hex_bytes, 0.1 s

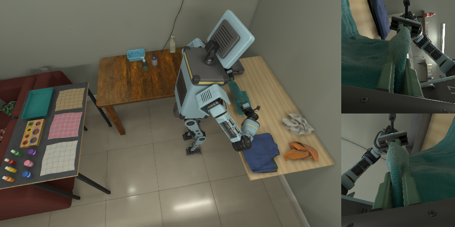R 559 1227 946, -18 7 98, 42 91 1, 14. L 530 1232 1125, 13 7 -99, -39 -92 -11, 12. Base. Camera 2207, -3 83 55, 100 4 0

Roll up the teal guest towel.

8227EB80081A8258C2EE481E8128007E482273CF1D800800800
